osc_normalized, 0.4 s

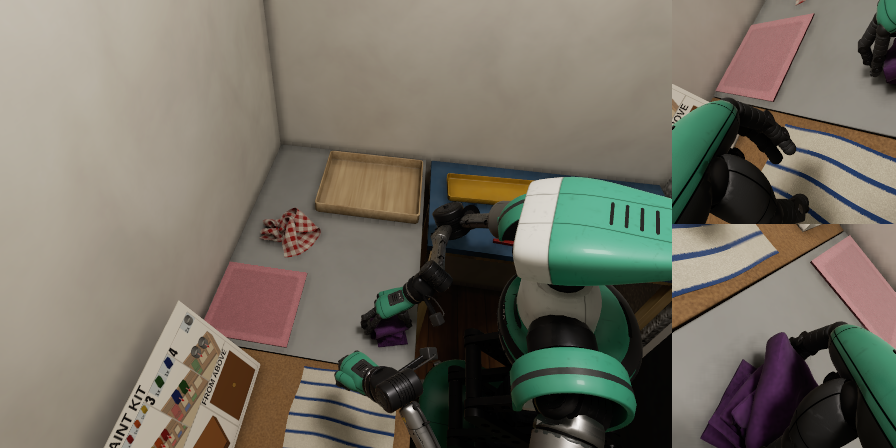R 395 -19 834, -1 -1 -100, 96 29 -1, 96, tips 15 -12 123, 24 105 125, 6 105 125, -10 40 66, -22 39 59. L 439 195 948, 0 -1 -100, -77 64 -1, 36, tips 15 -21 124, 24 -73 125, 6 -73 125, -10 -40 66, -21 -39 59. Base. Camera 415 575 1861, 14 -67 -73, -98 -20 0

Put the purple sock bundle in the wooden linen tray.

[-0.001, 0.001, -0.039, 0.000, 0.000, 0.000, -1.00, 0.000, 0.000, 0.000, 0.000, 0.000, 0.000, 0.000, 0.000, 0.000, 0.000, 0.000, 0.000, 0.000, 0.000, 0.000, 0.000, 0.000, 0.000, 0.000, 0.000, 0.000, 0.25, 0.000, 0.000, 0.000, 0.000, 0.000, 0.000, 0.000, 0.000, 0.000, 0.000, 0.000, 0.000, 0.000, 0.000, 0.000, 0.000, 0.000, 0.000]
